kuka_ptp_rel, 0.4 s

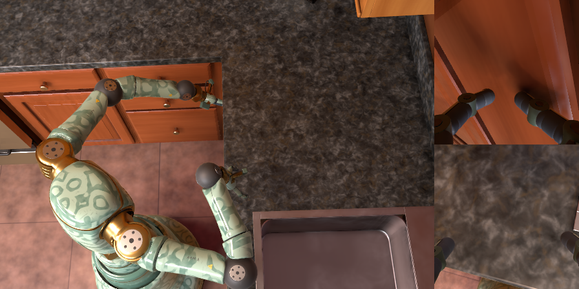R joints 101 67 -82 135 -110 99 1, 372 -225 984, 45 -22 -87, -46 -89 -1, 72, tips 0 -41 96, 0 41 96. L joints 82 26 -104 62 -74 18 -45, 583 51 797, 53 -54 -66, 15 -70 69, 13, tips 0 11 95, 0 -13 97. Torso joints 318. Camera 70 -543 2330, 23 31 -92, 70 -71 -6

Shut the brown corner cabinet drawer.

R: PTP_REL {A1 -0.07, A2 -0.09, A3 -0.06, A4 -0.28, A5 -0.07, A6 -0.09, A7 -0.15}
R: GRIP(71.5)
L: PTP_REL {A1 -1.16, A2 -2.32, A3 2.13, A4 -3.89, A5 1.57, A6 1.57, A7 -3.01}
L: GRIP(18.3)
L: SET_thumb({thumb_x 0.0, thumb_y 2.5, thumb_z 0.2})
